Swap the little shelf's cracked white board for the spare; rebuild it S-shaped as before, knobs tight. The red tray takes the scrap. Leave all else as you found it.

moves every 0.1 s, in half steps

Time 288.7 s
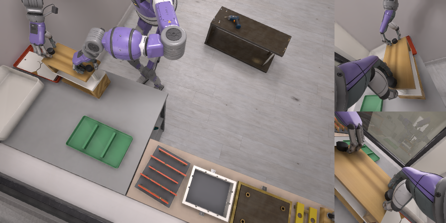C570 R363684396499600501487500401043t515518624i521576626m504576625r487576622e344633492 L412684372501600500600499507044t515483624i521424625m504424625r487423622e510634365

R497500499499470498500t500511501i500487500m500488500r500487500 L497500499t500488500i500512500m500511500r500513500
Rt500512500i500488500m500488500r500492500 L501500497500494500500t500488500i500512500m500511500r500512500
R500500500500504500500t501505499i500496499m500499500r500495500 L501500497499502498500t500496499i500502500m500501500r500504499
R500500500500530500500t502515496i499494498m500499499r500498500e502506493 L500500500499528498500t501489497i499506498m500501499r500501499
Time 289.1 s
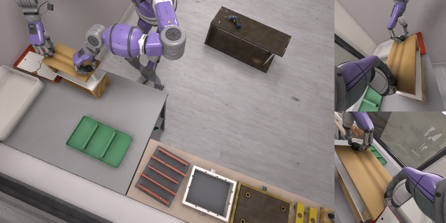C570 R362684396500600500499500400025t515526625i521564626m504567626r487565622e344634493 L412684372500600500598500519026t515473625i521432626m504433625r487436622e510634365

R499502498500564500500t503526491i499489496m500495497 L502502499500564500500t502478492i499513496m500504498
R500500496500590500500t502521492i499489496 L501502497502590499500t503473490i499517495m500507497
R500498496500598500500t502521492i500488496m500493497 L501500497502598499500
R499498496501602502500t502524491i499485495m501491497 L499500498500600500500t503474490i500520494m501510497r500502500
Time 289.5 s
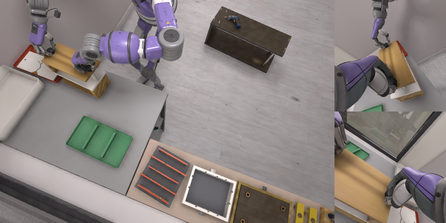C570 R363684396501600501448501415022t515530623i521565625m504568625r487563622e345635487 L412684371501600500594499466023t515470623i521431625m504433624r487435621e507635364

R499498496499604503500t502526491e528490418 L500500500500602500500r500503500
R499498496499608503500t502527490i499483495m501489497r500499500e536484411 L500500500500608500500
R497498499501606502500i499483494r500498500 L500500500500608500500
R498498501501586502500m500488496e540488426 L501498502500586500500
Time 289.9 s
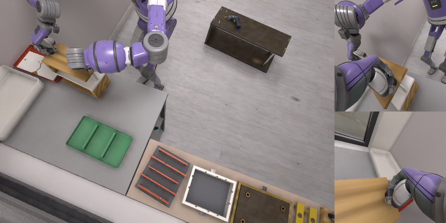C570 R362684395500600500404500471021t515530624i521564625m504568625r487563622e351633470 L412684371500600500548500412023t514470623i522432625m504433625r487438621e492639363

R500498500501550502500t503525491i499485495m500489496 L501498502500548500500
Rt502520494i500488496m500490497
hold
Rt503523492i499486495m501489496
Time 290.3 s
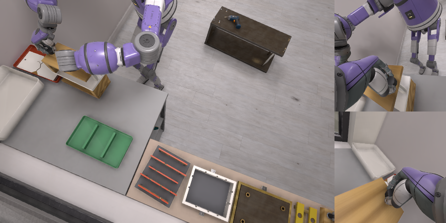C570 R362684395500600500400500493021t514530624i522564625m504568625r487562622e354632465 L412684371500600500528500404023t515470624i522432625m504434625r487438621e486639363

Rt504526490i499485495
Rt503523492i499487496m501490497 Lt503478493i498515496m500507498
R501498502t501509498i500495499m500496499 Lt501491498i499506499m500503499
R501498502500498500500t500499500i500501500m499500500 Lt500501500i500499500m500499500
Rt499498500i500501500m499501500r500502500 L501500502500498500500i501499500r500498500
R501500502500492500500t499498500i500502500m500502500r500503500 L500500500500492500500t500501500i501498500m500498500r500497500
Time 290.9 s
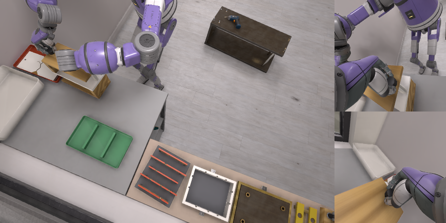C570 R362684395500600500400500491025t515528624i522566625m503570626r487562622e354632465 L412684371500600500529500404026t514473624i522431626m504433625r487438621e486639363

R501500502502460499500t499498500i500502500m500502500r500504500 L500500500500460500500t501501500i500498500m500498500r500496500
R501500504501424497500t500494500i500505500m500505500r500506500 L501500502498424501500t501505500i500495500m500494500r500494500
R501498504499400498500t501490500i499509500m500508500r500512500e460494584 L503500501498400501500t501511500i499493500m500492500r500489500e593490502
R503498503499396498500m500505499r500511500 L503500501500396500500i499495500m500494500r500490500
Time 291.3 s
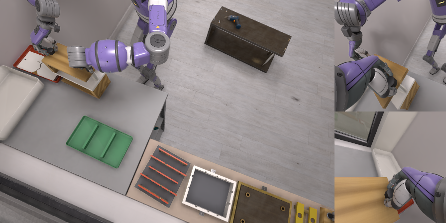C570 R362684395500600501414501449035t514523624i522571626m503575626r487569622e349631476 L412684371501600499567499426036t515477624i522427626m504427625r487431621e498638363

R501500504500398500500m501501499 L501500502501398502500t500505500
R501500502499400498500e478506571 L499500503501402502500
R499500503499406498500 L498500501501406502500
R497498503499408498500 L500500500501408502500
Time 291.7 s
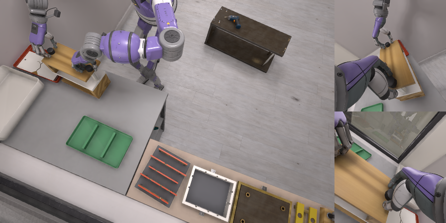C570 R363684396500600501467501406043t515518624i521576626m504576625r487577622e344632490 L412684372501600499599499486044t515483624i521424626m504424625r487424621e509635364

R498498501497424499500t500506500i500494500m500496500r500494500 L500500500501424502500t500494500i500506499m500505500r500505500
R497500499497462499500t500512500i500489500m500490500r500488500 L498498501501460502500t500489500i500512499m500510500r500510500
Rt500512500i500488500m500489500r500487500 L497500499500488500500t500488500i500513500m500512500r500512500
Rt500502500i500498500m499500500r500495499 Lt500498500i500501500m500501500r500505500
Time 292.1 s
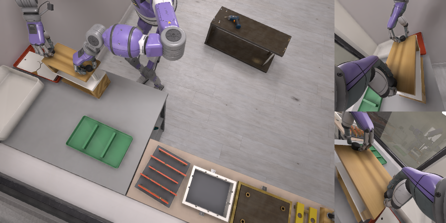C570 R362684396500600500500500400027t515526624i521567626m504568625r487567622e344634493 L412684372500600500598500520027t515474624i521432626m504432625r487432621e510635365

R500500500502520499500t501510497i499495498m500499499r501497499 L502502499499520498500t501493498i499503499m500499499
R500502500502554499500t502522493i499490496m500496498e503508486 L504502499499554498500t502482494i499509496m500501498
R501500497500582500500t502524492i499486496m500493498 L502500499502582499500t503473490i499515495m500506497
R500500496498598501500t503519494i499487496 L501500497503596501500t502477492i499516495
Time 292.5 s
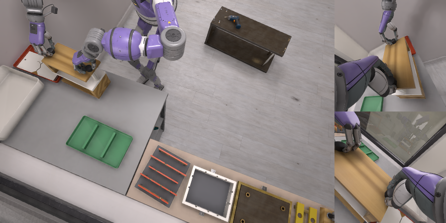C570 R363684396500600501469501405024t513529623i521566625m504569625r488564621e344635491 L412684372501600499599499488024t516470623i521431625m504431624r487433621e510635364

R498500494498602501500t504521494i499486496m500491498r500499500 L499498498503600501500t501476491i499519494m501510497r500503500
R497500497500604500500e525490421 L497498499500604500500
R495500498501606502500t507523492e533480414 L497498499500606500500i500520494r500504500
R494498500501608502500t506524491i499486495m501490496 L498498501500608500500t500476491
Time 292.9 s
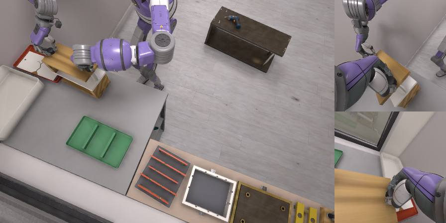C570 R363684395501600500414501449020t513530623i521563625m504569625r488563621e349633476 L412684371501600500567500426023t517469623i521432625m504432624r487436621e498639363

R494498502501596502500t507525490e539488424 L501498502500596500500t498484495i500514497m500507499
R497498503501562502500t507527489i499486495m500487495r500497500 L501498502500562500500t498485495i499512497
R497498503503526501500t509527490m500486496 Lt498481493i499513496m501507498
Rt511527489r500496499 Lt498478492i499515495m501508497
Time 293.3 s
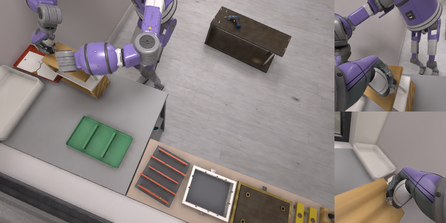C570 R362684395500600500400500492019t510531623i522560624m504569625r488562622e354632465 L412684371500600501528501404022t517470623i521434625m503433625r487438621e486640363

Rt512528489i498489496r500495498 Lt498475491i500517495
R499498503 Lt498482494i500512497m501506498
Lt499495499i500503500m500502500
Rt513529489m500486495r500497499 L501500502498498501500t500501500i499499500m500499500r500499500
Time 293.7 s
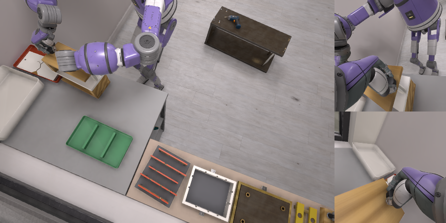C570 R362684395500600501400500492019t510530623i521560624m504569626r487561621e354632465 L412684371500600500528500404022t517470623i521433625m503433625r487438621e486640363

Lt500502500i500498500m500499500r500498500
L500500500499490498500t500502500i500498500m500498500r500497500
Rt513527489i499489496 L497500499499462498500t500502500i500497500m500497500r500497500e534492499
L498500501500432500500t499507500i500494500m500493500r500492500
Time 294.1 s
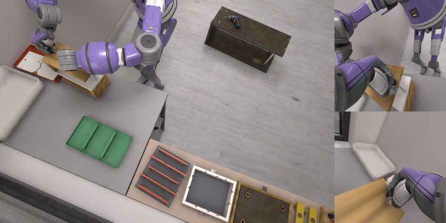C570 R362684395500600501400500492019t511530624i521560624m504569626r487561621e354632465 L412684371501600500534500406027t517472624i521431625m503431625r487435621e488639363

Rt513526490i499490497m500487495 L500498500498418501500t499509500i500493500r500489500
Rt513526490 L500500500500416500500t498508501i500494500m501495500
Rt507523491i499489496m500485494r501497499 L498498501501414502500i500498500e565484507
Rt494507498i500493497m501492498r501498500 L501500502501422502500t499496501i500505500m501504500r501505500
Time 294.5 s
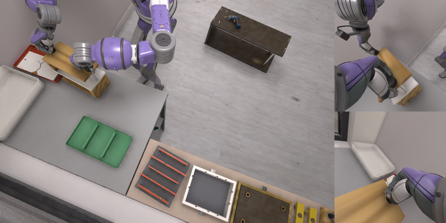C570 R361684395500600501400500493000t525548618i520556623m504563624r487559621e354632465 L411684371501600500583499445043t516482624i521424625m504424625r487424621e502637363

Rt492503500i500493498m501494499 L503498501501452502500t499488500i500511500m500510500r501511500
Rt492500501i500495499m501495499 L503500501501484502500t500488500i500512500m500512500r500512500
Rt493497502i500496500m500495499r500499500 L500500500t500494500i500506500m500505500r500505500
Rt493495502i500497499m500496499 L502500499500510500500t500499499i500503499r500504500
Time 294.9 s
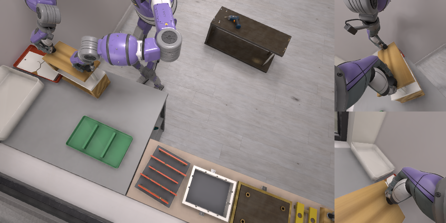C570 R361684395500600501400500493000t523546620i520556624m504563625r488559621e354632465 L411684372500600500593500463026t515473625i521432626m504433626r487436621e507636364

Rt493493503i501498500 L502502499499540498500t501487496i500508497m500503498
Rt493493503i501499500r500499500 L502502499499570498500t502476491i499515495m500507497
Rt494493503m500498500 L499500498500584500500t502470488i499520494m500509496e437508493
R506502500499498498500t495494502i500501500 L499500498502588499500t500472489
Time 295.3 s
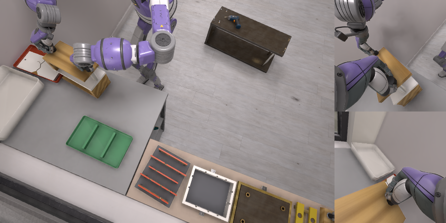C570 R361684395499600501400500493003t519541622i521556625m504562625r487560622e354631465 L412684371500600499572499431022t519470624i520432625m503434625r488438621e499638363

Ri500501500 L500498500500590500500t497473489i500520494
Rm500497499 L501498502500582500500i500521493
L501498502500552500500t495474489
Rt497496501 L501500502500522500500
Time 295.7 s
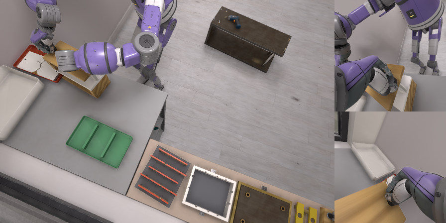C570 R361684395500600500400500493004t518539623i521557625m504561625r487560622e354631465 L411684371500600500528500404022t522469624i521431626m503434624r488438621e485639363

Lt492474489
Rt498496501
R504502500i500501501m500499500r500499500 L502500499499498498500
Rt498493501i500506501m500504500r500503500 L503500501499488498500t490474489
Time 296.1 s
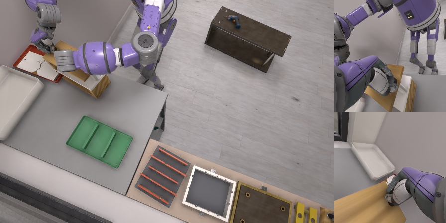C570 R361684395500600500400500493007t517537624i521557625m504561625r487561622e354631465 L411684371500600500527500404022t521469624i521431626m503434624r488438621e485639363

R504502500500496500500t498486501i500514501m500511500r500510500 L503500501500478500500e523492498
R505502502t498482501i500517500m500514500r500515500 L503498501498472501500
R502500506500494500500t499485500i500514500m500512500r501512499 L501498502500476500500
R500498506499486498500r501507499 L501498502500486500500t492474489m502509497
